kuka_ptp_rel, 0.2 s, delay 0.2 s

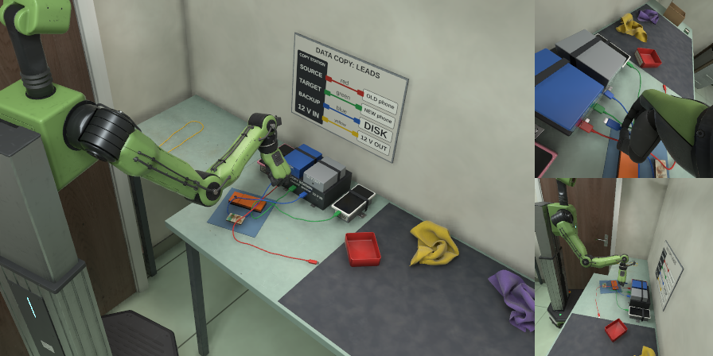R joints 31 21 76 -108 94, 547 -364 88, 11 31 -94, -22 -92 -33, 0, tips 17 39 107, 19 51 108, 7 44 65, -10 42 58. Torso joints 760. Base. Camera -711 -1028 1305, 67 37 -65, 49 -87 1

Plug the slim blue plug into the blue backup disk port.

PTP_REL {A1 0.08, A2 -0.11, A3 -0.09, A4 0.00, A5 0.02}
GRIP(0.5)
SET_thumb({thumb_x 0.0, thumb_y 1.1, thumb_z -1.0})
SET_index({index_x 0.0, index_y -0.9, index_z -0.9})
SET_base({forward 0.0, left 0.0, turn_left 1.05})
